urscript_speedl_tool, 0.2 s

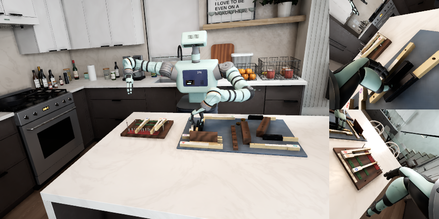R -255 329 1394, 0 100 0, -3 0 -100, 81, tips 13 -10 103, 20 89 104, 5 90 105. L 155 498 1147, 0 100 0, 98 0 -22, 18, tips 13 -24 104, 20 -55 105, 5 -54 105. Base. Camera 1450, -3 33 95, 100 8 0

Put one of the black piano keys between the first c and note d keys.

speedl(in_tool([0.000, 0.000, 0.000, 0.00, 0.00, 0.00]), a=5) # right
rq_move(0) # right
set_thumb([0.000, 0.000, 0.000]) # right
set_index([0.000, 0.000, 0.000]) # right
set_middle([0.000, 0.000, 0.000]) # right
speedl(in_tool([0.000, -0.001, 0.026, 0.00, 0.00, 0.00]), a=5) # left
rq_move(199) # left
set_thumb([0.000, 0.000, 0.000]) # left
set_index([0.000, 0.000, 0.000]) # left
set_middle([0.000, 0.000, 0.000]) # left
set_base([0.000, 0.000, 0.00])
